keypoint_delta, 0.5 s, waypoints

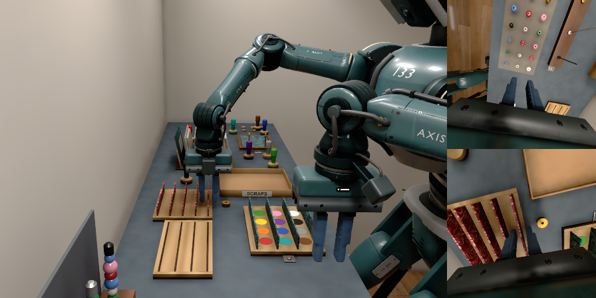R -29 438 924, 1 100 0, 100 -1 3, 19. L 156 314 492, -1 100 0, -100 -1 -3, 20. Base. Camera 466, 1 32 95, 100 -2 0

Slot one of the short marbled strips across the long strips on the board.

R500500500520499501481499500 L500500500 B500500500
